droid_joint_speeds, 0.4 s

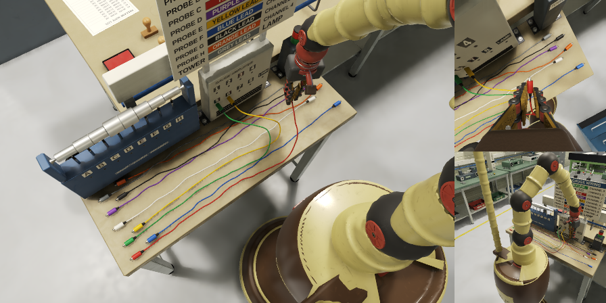R joints 18 1 35 110 -2 31 13, 463 -148 169, 5 -4 -100, -49 -87 1, 12. Torso joints 255. Camera 146 345 986, 32 -25 -92, -58 -81 2

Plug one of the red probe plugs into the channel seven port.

[-0.26, 0.16, -0.02, -0.17, 0.06, 0.02, -0.50, 1.00, 0.000]
